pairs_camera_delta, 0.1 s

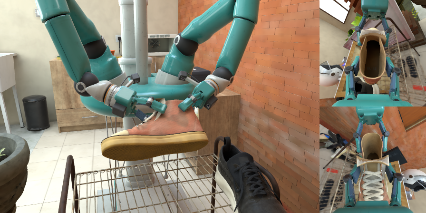R 0 28 720, 91 40 -8, 18 -58 -79, 65. L 60 21 741, -66 52 -54, -19 58 79, 61. Camera 1057, -1 -96 -28

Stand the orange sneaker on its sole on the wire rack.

R: position x=-4 y=-1 z=-15 rotation rx=+8.9 ry=-0.9 rz=+2.8 grip=-10 | L: position x=-4 y=-5 z=-17 rotation rx=+8.4 ry=-0.8 rz=+2.4 grip=-10
